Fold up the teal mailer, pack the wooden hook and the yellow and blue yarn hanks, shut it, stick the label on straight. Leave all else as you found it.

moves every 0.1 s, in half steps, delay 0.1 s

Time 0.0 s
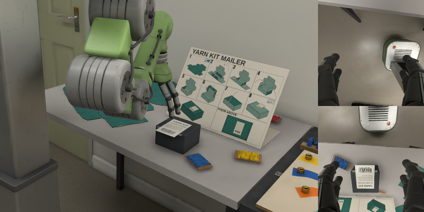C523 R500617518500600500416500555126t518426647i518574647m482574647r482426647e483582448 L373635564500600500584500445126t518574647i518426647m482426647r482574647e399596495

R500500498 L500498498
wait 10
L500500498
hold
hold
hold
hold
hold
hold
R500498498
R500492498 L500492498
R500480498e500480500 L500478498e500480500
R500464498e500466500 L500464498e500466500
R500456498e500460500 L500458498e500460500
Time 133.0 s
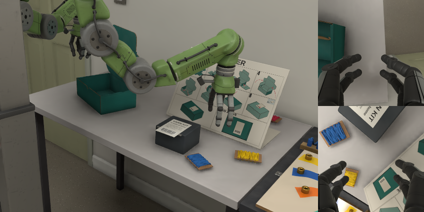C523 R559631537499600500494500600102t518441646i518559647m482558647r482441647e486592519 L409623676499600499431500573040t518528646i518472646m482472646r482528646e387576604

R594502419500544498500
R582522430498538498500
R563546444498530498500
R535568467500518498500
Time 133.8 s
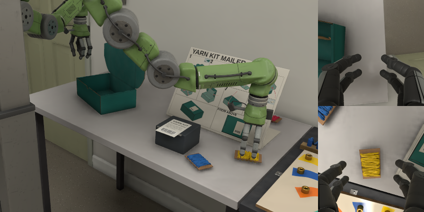C523 R581649519499600500529500596102t518441646i518559647m482558647r482441647e504584512 L409623676498600499431499573040t518528646i518472646m482472646r482528646e387576604

R498506500
hold
hold
R498518500t500507500i500498500m500498500r500503500
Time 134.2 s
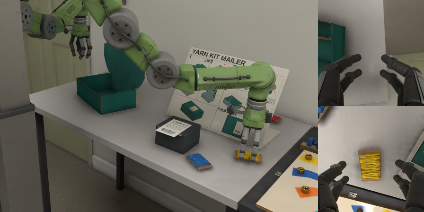C523 R581651519500600500529500596102t518441646i518559647m482558647r482441647e504584513 L409623676498600499431500573040t518528646i518472646m482472646r482528646e387576604

R500536500t500513500i500492500m500492500r500509500
R498536500t500514500i500488500m500489500r500512500
R498524500t500507500i500488500m500489500r500512500
R498512498t500503500i500488500m500489500r500512500
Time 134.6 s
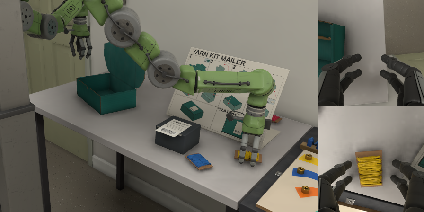C523 R581656519500600500529500596083t518453646i518552647m482552647r482449646e504584513 L409623676498600499431500573040t518528646i518472646m482472646r482528646e387576604

Rt500501500i500488500m500488500r500512500
Rt500504500i500488500m500488500r500512500
Rt500506500i500488500m500488500r500512500
Rt500509500i500488500m500488500r500512500
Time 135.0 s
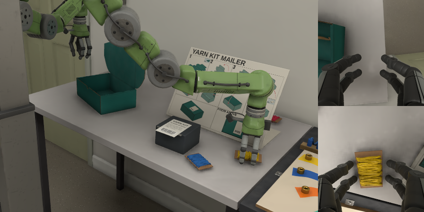C523 R581657519501600500529500596068t518457646i518540646m482539647r482461646e505584513 L409623676499600499431500573040t518528646i518472646m482472646r482528646e387576604

Rt500512500i500488500m500488500r500512500
Rt500512500i500489500m500495500r500505500
Rt500511500i500495500m500495500r500505500
Rt500505500i500495500m500495500r500504500
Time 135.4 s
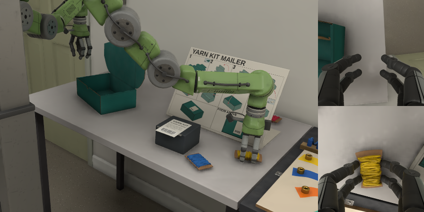C523 R581657519501600500529499596043t518470647i518528647m482529647r482472646e505584513 L409623676498600499431500573040t518528646i518472646m482472646r482528646e387576604

Rt500501500i500498500m500497500r500502500
Rt500502499i500495499m500495499r500504499
R496504498i500495499
R496494498
R496482498r500502500
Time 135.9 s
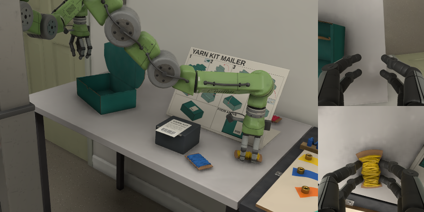C523 R581657519501600500529500596034t518475646i518525646m482525646r482475646e505584513 L409623676498600499431500573040t518528646i518472646m482472646r482528646e387576604

R498466500
R496454500t500501500
R496436500
R498422498t500501500
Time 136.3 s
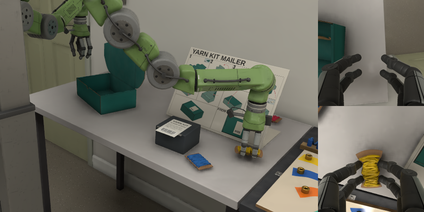C523 R581652519500600500529500596031t518476646i518522646m482523646r482477646e504584513 L409623676498600499431499573040t518528646i518472646m482472646r482528646e387576604

R498420500t500501500m500498500r500501500
R498426500i500498500
R498442500t500501500r500502500
R498462500
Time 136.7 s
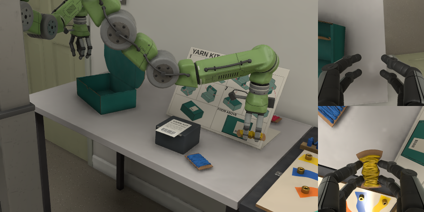C523 R581636519501600500529500596029t518476646i518522646m482522646r482477646e504583513 L409623676498600499431500573040t518528646i518472646m482472646r482528646e387576604

R498482498t500502500
Rm500498500r500502500
Rm500499500r500501500
R498498500
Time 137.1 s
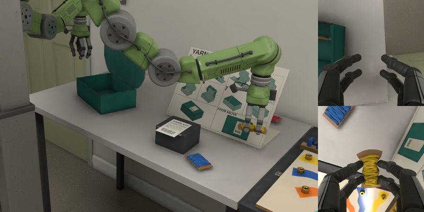C523 R581631519500600500529500596027t518478646i518521646m482522646r482479646e505582513 L409623676498600499431500573040t518528646i518472646m482472646r482528646e387576604

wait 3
R496498500r500499500
Rm500501500
Rt500499500i500500501
hold
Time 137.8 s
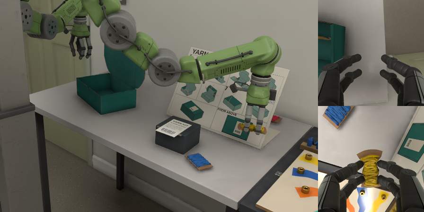C523 R581631519500600500529500596027t518478646i518521646m482522646r482478646e505582513 L409623676498600499431500573040t518528646i518472646m482472646r482528646e387576604

hold
hold
R486498508500496500500
R475498521500492500500
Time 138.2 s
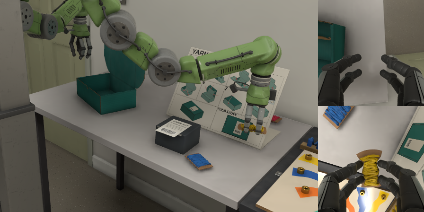C523 R581631519500600500529500596029t518477646i518521647m482523646r482478646e505582513 L409623676498600499431500573040t518528646i518472646m482472646r482528646e387576604

R453496539500484500500
R434496558500476500500
R420498570500470500500
R414498574500468500500
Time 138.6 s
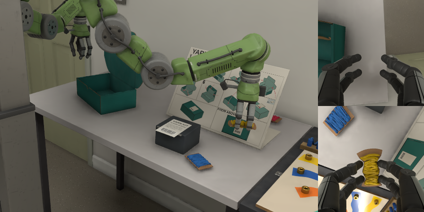C523 R572631527500600500518500598029t518477646i518521647m482523646r482478646e498587516 L409623676498600499431499573040t518528646i518472646m482472646r482528646e387576604

R412498576500468502500
R414498576500470502500
R414498576500470502500
R414498576500468502500
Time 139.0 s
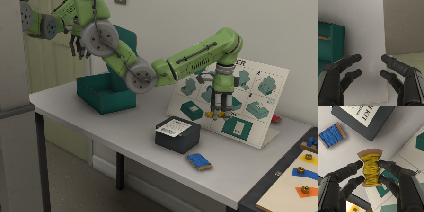C523 R554631543501600500495500600029t518477646i518521647m482523646r482478646e484592520 L409623676498600499431500573040t518528646i518472646m482472646r482528646e387576604

R414498574500468502500
R414498574502468502500
R410498570502470502500
R408498564502470500500
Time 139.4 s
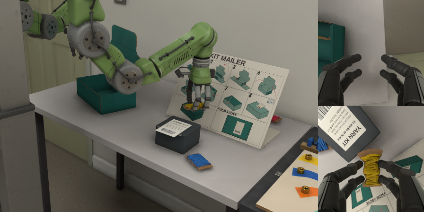C523 R539630557501600499475501597029t518477646i518521647m482523646r482478646e474594523 L409623676498600499431500573040t518528646i518472646m482472646r482528646e387576604

R402498559500472500500
R399498551500474502500
R395498543500476502500
R393500537502476502500
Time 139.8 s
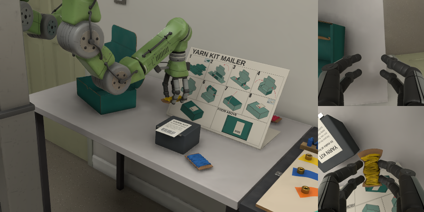C523 R516630572501600499453501588029t518477646i518521647m482523646r482478646e464595522 L409623676498600499431500573040t518528646i518472646m482472646r482528646e387576604

R391500535502478502500
R393500535500482502500
R397500541500486502500
R399500551502488502500
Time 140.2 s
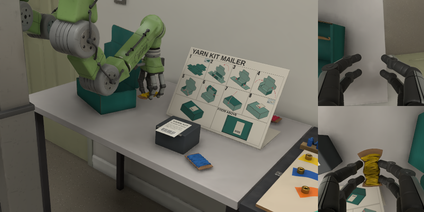C523 R493630580501600499440501580029t518477646i518521647m482523646r482478646e456595519 L409623676498600499431500573040t518528646i518472646m482472646r482528646e387576604

R406500563
R414500572
R422500580500502502500
R428498588500506502500
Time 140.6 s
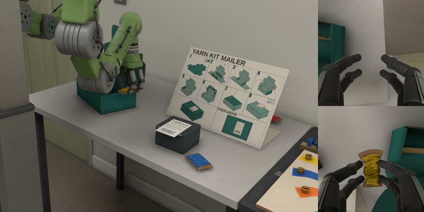C523 R473630593501600500436501577029t518477646i518521647m482523646r482478646e453596524 L409623676498600499431500573040t518528646i518472646m482472646r482528646e387576604

R432498594502508502500
R436498594504508502500
R441496596504508500500
R445496598504508498500
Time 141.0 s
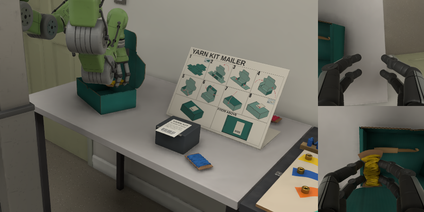C523 R459631612501600499439501579029t518477646i518521647m482523646r482478646e452595540 L409623676498600499431500573040t518528646i518472646m482472646r482528646e387576604

R449498599506506496500
R455506597508506494500
R466532575508504496500
R477560549506504498500
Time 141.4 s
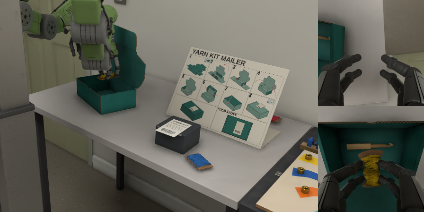C523 R449631630504600501442502581029t518477646i518521647m482523646r482478646e448588557 L409623676498600499431500573040t518528646i518472646m482472646r482528646e387576604

R491578522
R500580506
R504570498504500500500
R504554498
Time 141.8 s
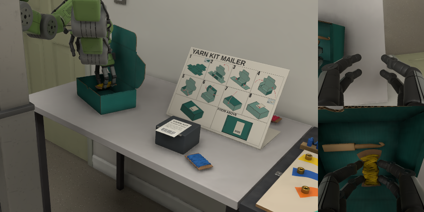C523 R444644640506600502444502583029t518477646i518521647m482523646r482478646e446586561 L409623676498600499431500573040t518528646i518472646m482472646r482528646e387576604

R502540500
R502530500
R502516498
hold
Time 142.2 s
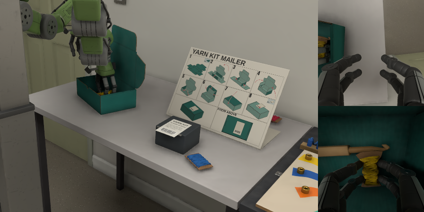C523 R445656640506600503443501583029t518477646i518521647m482523646r482478646e446586561 L409623676499600499431500573040t518528646i518472646m482472646r482528646e387576604

Ri500501500
hold
hold
hold
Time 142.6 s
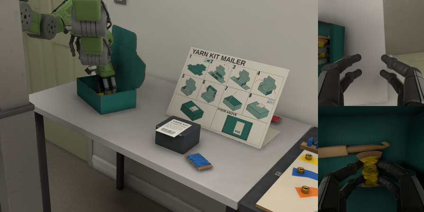C523 R445656640506600504444500583027t518477646i518520646m482523646r482478646e446587560 L409623676499600499431500573040t518528646i518472646m482472646r482528646e387576604

hold
Rm500499500
R500500496t500498501i500504501m500502501r500497501
R500494496t500485502i500517502m500515502r500484502
R502492496t500470501i500532502m500530501r500470501
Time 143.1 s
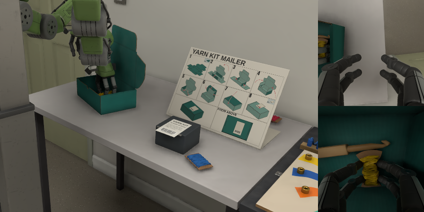C523 R445656640506600504444500583028t518477646i518520646m482523647r482477646e446586561 L409623676499600499431500573040t518528646i518472646m482472646r482528646e387576604

R502490498t500469499i500534500m500531499r500469499
R500484496i500527498
R498470492t500492499i500512498
R494450484i500503499
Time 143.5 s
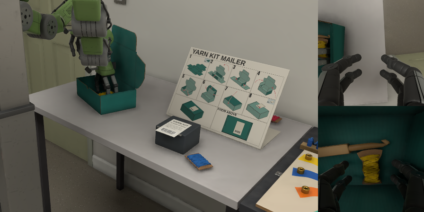C523 R445654640506600504443500582095t518444647i518555647m482554647r482446647e446587560 L409623676498600499431500573040t518528646i518472646m482472646r482528646e387576604

R491424478m500502500
R497410466500498500500
R507410452498494500500
R524432431496486502500
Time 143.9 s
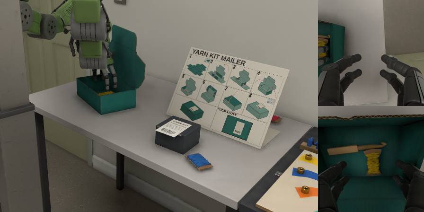C523 R444640636506600505443500582100t518442647i518558646m482558647r482442646e446589556 L409623676499600499431500573040t518528646i518472646m482472646r482528646e387576604

R548464411496478502500
R563490396494472502500
R569500392494470504500
R571502394494470504500
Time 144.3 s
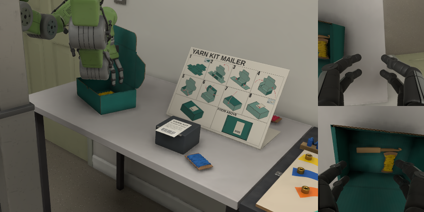C523 R450631621504600504434500575100t518442647i518558646m482558647r482442646e449595543 L409623676499600499431500573040t518528646i518472646m482472646r482528646e387576604

R573502396494470502500
R581500404494468500500
R590500414496468500500
R600502423496466500500
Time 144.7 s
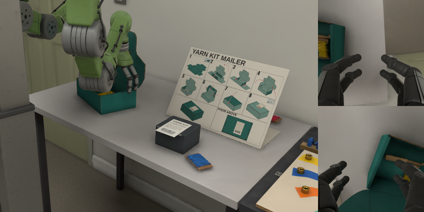C523 R467631597501600502417500556100t518442647i518558646m482558647r482442646e453597526 L409623676499600499431500573040t518528646i518472646m482472646r482528646e387576604

R608502435496466500500
R615502445498466500500
R617500449498466498500
R615500445498466498500
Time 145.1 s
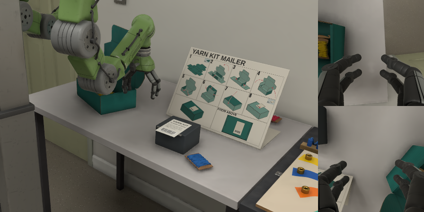C523 R489631584499600501406499534100t518442647i518558646m482558647r482442646e455595520 L409623676499600499431500573040t518528646i518472646m482472646r482528646e387576604

R610500437498466498500
R602500427500464498500
R596500415500464496500
R588500406500466498500
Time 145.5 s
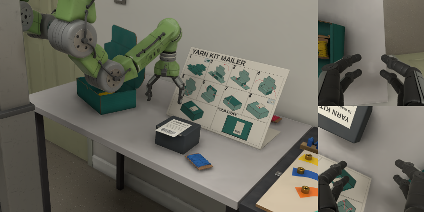C523 R512631572499600500400499510100t518442647i518558646m482558647r482442646e461592520 L409623676499600499431500573040t518528646i518472646m482472646r482528646e387576604

R579500398498466498500
R571498392498466498500
R561500388498468498500
R549500385500470498500
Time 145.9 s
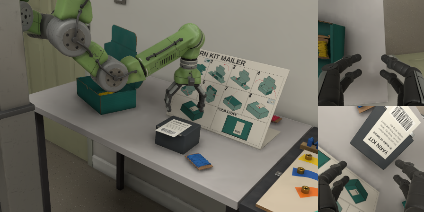C523 R529631551499600500401499485100t518442647i518558646m482558647r482442646e464590516 L409623676499600499431500573040t518528646i518472646m482472646r482528646e387576604

R535500377500470498500
R521500373498474498500
R509500372498476498500
R503514386498480500500
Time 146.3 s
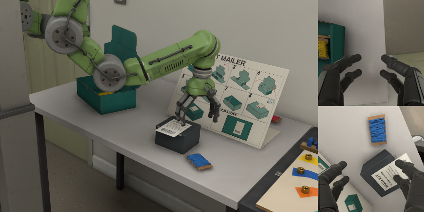C523 R537631527500600501406500465100t518442647i518558646m482558647r482442646e464588511 L409623676498600499431500573040t518528646i518472646m482472646r482528646e387576604

R500536410498484500500
R500560438498490500500
R499578470
R500576492
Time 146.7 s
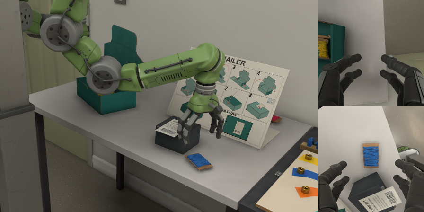C523 R537638508499600501411500454100t518442647i518558646m482558647r482442646e462590508 L409623676499600499431500573040t518528646i518472646m482472646r482528646e387576604

R498556500498500498500
R498532498
hold
hold
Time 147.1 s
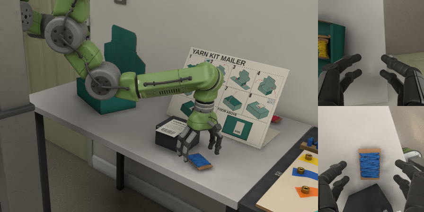C523 R537650507500600500411500454100t518442647i518558646m482558647r482442646e461594508 L409623676498600499431500573040t518528646i518472646m482472646r482528646e387576604

hold
R498500500
R500510500t500506500i500494500m500495500r500506500
R500530500t500512500i500488500m500489500r500512500
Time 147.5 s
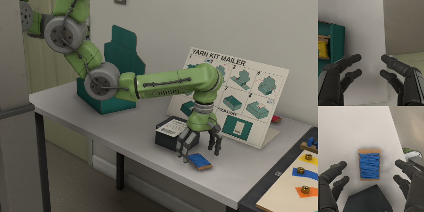C523 R537651507500600500411500454100t518442647i518558646m482558647r482442646e460594508 L409623676498600499431500573040t518528646i518472646m482472646r482528646e387576604

R500538500t500511500i500487500m500488500r500513500
R500532500t500507500i500487500m500488500r500512500
R500516498t500504500i500488500m500488500r500512500
Rt500504500i500488500m500488500r500512500
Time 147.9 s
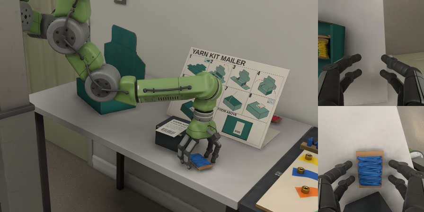C523 R538657507500600500411500454073t518454647i518543646m482545647r482457646e461595508 L409623676498600499431500573040t518528646i518472646m482472646r482528646e387576604

Rt500506500i500488500m500488500r500512500
Rt500507500i500488500m500488500r500512500
Rt500511500i500489500m500488500r500512500
Rt500512500i500495500m500488500r500505500
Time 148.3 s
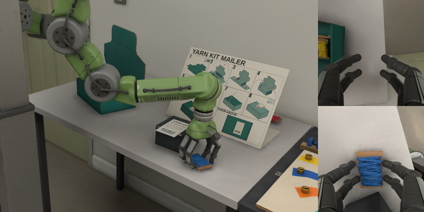C523 R538657507500600500411500454055t518460647i518531646m482535646r482468646e461595508 L409623676499600499431500573040t518528646i518472646m482472646r482528646e387576604

Rt500512500i500495500m500495500r500505500
Rt500505500m500495500r500504500
Rt500505500m500496500
Rt500502499i500496499m500495499
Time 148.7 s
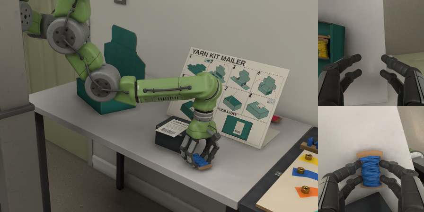C523 R538657507500600500411500454036t518473647i518525646m482527647r482474646e461595508 L409623676498600499431500573040t518528646i518472646m482472646r482528646e387576604

Rt500503499r500503499
Ri500496499m500496499r500503499
R496498498
R496488498
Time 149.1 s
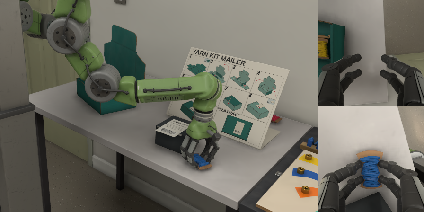C523 R538657507500600500411500454031t518476646i518522646m482524646r482476646e461595508 L409623676498600499431500573040t518528646i518472646m482472646r482528646e387576604

R498474498
R500460500
R498446500t500501500r500502500
R498430500
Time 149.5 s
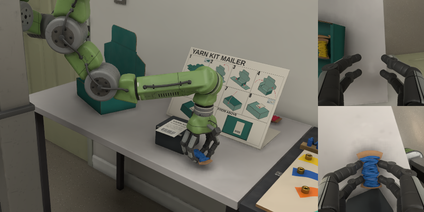C523 R538651507500600500411500454029t518476646i518521646m482522646r482477646e460594508 L409623676498600499431500573040t518528646i518472646m482472646r482528646e387576604

R500422498
R500420498t500501500
R498436498m500498500
R500454500
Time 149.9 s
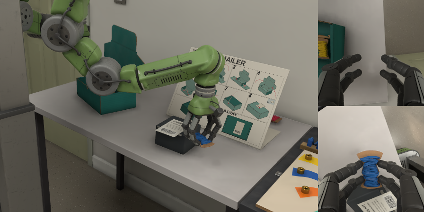C523 R537637507500600500411500454029t518476646i518521646m482522646r482478646e462590508 L409623676498600499431500573040t518528646i518472646m482472646r482528646e387576604

R500474498t500501500i500498500
Rr500502500
hold
Rt500502500
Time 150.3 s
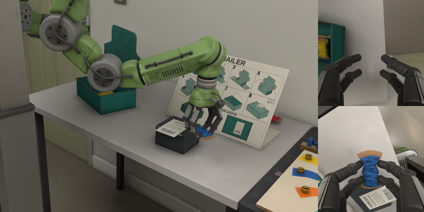C523 R538631507500600500411500454027t518477646i518520646m482521646r482479646e463587508 L409623676498600499431500573040t518528646i518472646m482472646r482528646e387576604

hold
Rt500501500
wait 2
R500500498r500500501
Ri500500501
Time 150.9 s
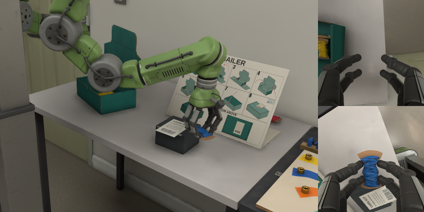C523 R538631507500600500411500454026t518478646i518520646m482521646r482479646e463587508 L409623676498600499431500573040t518528646i518472646m482472646r482528646e387576604

Rm500500501
hold
Rr500501499
R498500502
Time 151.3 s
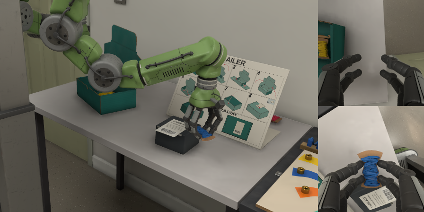C523 R538631507500600500411500454027t518478646i518521647m482522647r482478647e463587508 L409623676498600499431500573040t518528646i518472646m482472646r482528646e387576604

R498498514500504500500
R499498530500508500500
R498498560500516500500
R496496586500524500500
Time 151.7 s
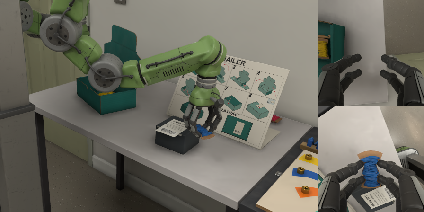C523 R538631509500600500410500455027t518478646i518521647m482522647r482479646e463588509 L409623676498600499431500573040t518528646i518472646m482472646r482528646e387576604

R493494604500530500500
R489496610502532500500
R481496611502534500500
R471496611502536500500
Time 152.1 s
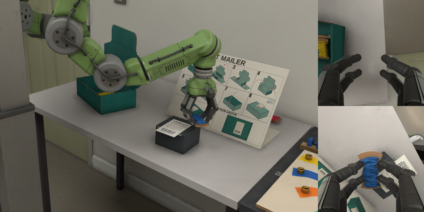C523 R537631531500600499403500475027t518478646i518521647m482522647r482479646e465589512 L409623676498600499431499573040t518528646i518472646m482472646r482528646e387576604

R459498607502536500500
R449498601502536500500
R441498598502538500500e491504520
R434500594502540500500e488500518
